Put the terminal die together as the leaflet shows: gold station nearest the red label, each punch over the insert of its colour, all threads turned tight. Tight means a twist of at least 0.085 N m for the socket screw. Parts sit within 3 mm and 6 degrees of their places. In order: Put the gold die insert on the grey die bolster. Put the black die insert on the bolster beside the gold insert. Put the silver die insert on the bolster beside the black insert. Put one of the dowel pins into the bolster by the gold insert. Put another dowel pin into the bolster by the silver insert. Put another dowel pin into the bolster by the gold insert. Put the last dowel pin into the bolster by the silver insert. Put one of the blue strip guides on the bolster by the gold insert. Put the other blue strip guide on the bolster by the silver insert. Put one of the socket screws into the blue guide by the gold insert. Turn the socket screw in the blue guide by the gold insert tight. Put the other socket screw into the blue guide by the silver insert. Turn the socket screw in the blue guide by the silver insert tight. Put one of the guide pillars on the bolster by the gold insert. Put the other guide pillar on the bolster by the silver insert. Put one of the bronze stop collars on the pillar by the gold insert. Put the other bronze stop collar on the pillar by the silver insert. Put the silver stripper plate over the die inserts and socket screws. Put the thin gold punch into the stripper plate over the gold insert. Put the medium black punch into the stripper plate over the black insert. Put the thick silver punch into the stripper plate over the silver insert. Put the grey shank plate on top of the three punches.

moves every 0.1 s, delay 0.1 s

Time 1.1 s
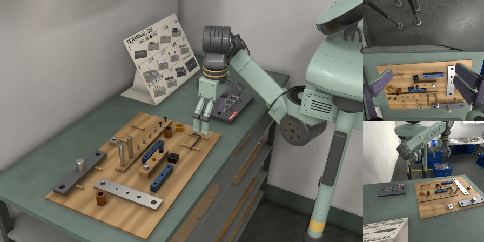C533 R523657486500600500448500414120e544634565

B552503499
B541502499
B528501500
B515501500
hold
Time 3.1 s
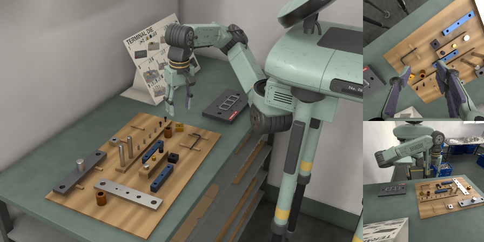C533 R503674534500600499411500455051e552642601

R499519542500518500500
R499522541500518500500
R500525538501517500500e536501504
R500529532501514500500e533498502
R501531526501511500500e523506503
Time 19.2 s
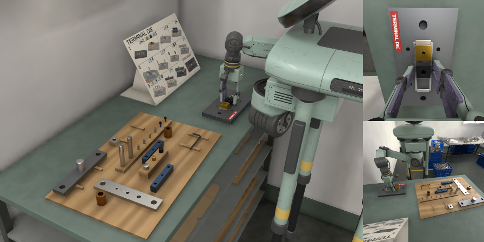C533 R555707607500600500415500553040e642656582

R495472497
R481470489
R466478480
R457489473e467477519
R453497471
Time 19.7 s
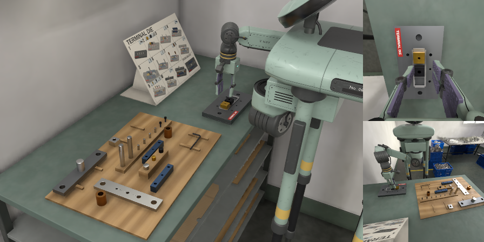C533 R548696602500600501415500553040e636649585

R452500470
R451501470e453494526
R451501470e448501527
R451501470e446500523
R451500470e443506522
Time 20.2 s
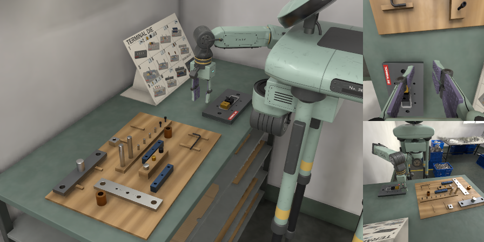C533 R523695587501600501415500553040e612642598

R452500471e441504516
R452501470
R452501470e442501506
R452500470e439509504
R451500471
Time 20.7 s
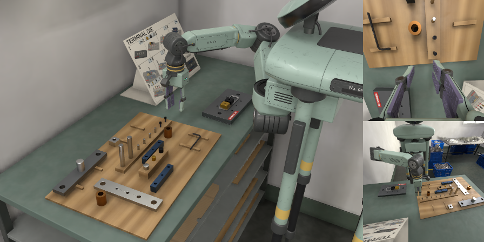C533 R497695571501600501415500553040e580642605

R452501471
R451500470
R451500470
R451501471
R452501471
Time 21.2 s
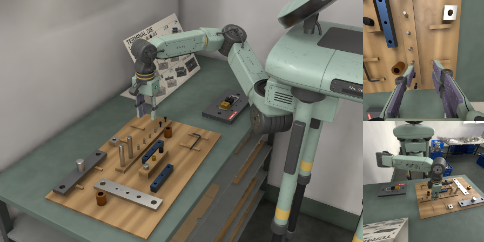C533 R471696555501600500415501553040e549642600

R453501471
R456506474
R461512477
R473520485
R487523494
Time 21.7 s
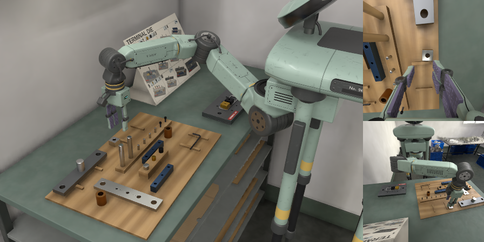C533 R449697542501600500415501553040e524644587

R496516500
hold
hold
hold
R500500500
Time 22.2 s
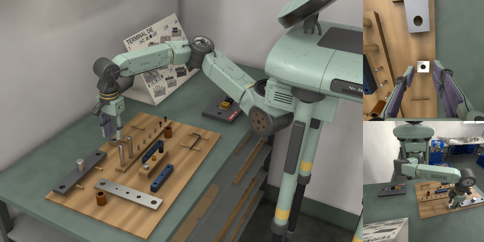C533 R444705539500600500415500553040e521647586

hold
R500503500499500501500
R501508499498500501500
R501513499497500501500
R500514500
R500511500
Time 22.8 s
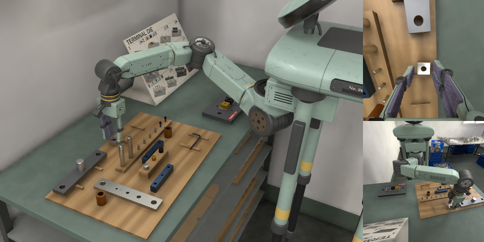C533 R444708539499600498415500553040e522649587

R500505500
hold
hold
R500500500500500500478
hold
hold
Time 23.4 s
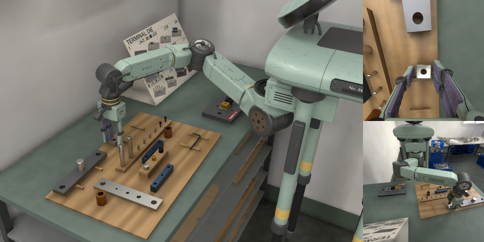C533 R444710539499600497415500553040e522650588

hold
hold
hold
R502493501
R505479503
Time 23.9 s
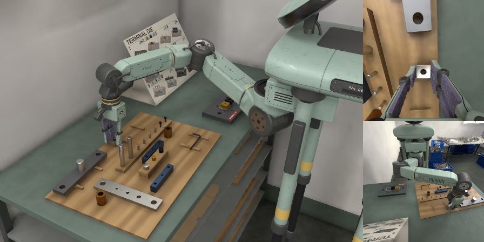C533 R444710539499600497415500553030e522650588

R515472510501500500500
R529475519
R540484527501501500500
R545490531501500500500
R546494530502500499500
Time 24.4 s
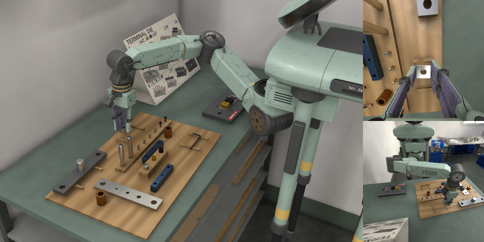C533 R455700546498600499415499553030e534644594

R546495530502500499500
R546495530
R546495530501500499500
R546495530502500499500
R546495530
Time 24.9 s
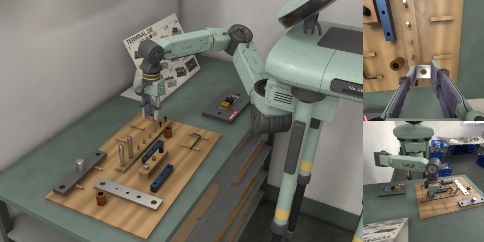C533 R480697562497600502415497553030e561643603

R547495531502500499500
R545495530
R545495530501500500500
R546495531501500500500
R546495531502500499500
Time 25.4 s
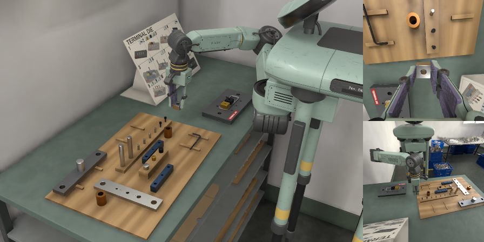C533 R504694578497600505415495553030e590646605

R547495531502500499500
R546495530e551510485
R545495530502500500500e552498476
R546495531e549498473
R547495531502500499500e546503473
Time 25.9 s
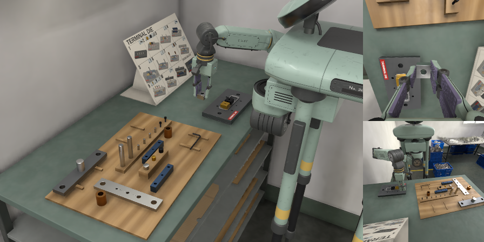C533 R528692593497600507415494552030e618650598

R546495531e541498470
R545496531502500500500e538498468
R542500527502500500500e531506474
R536509523e526504476
R526518518501500499500e519498479
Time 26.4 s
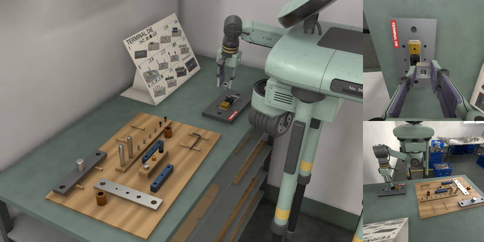C533 R553690609497599510415492552030e640652582

R517524512
R508524505501500500500
R503523502
R501516501
R500508500
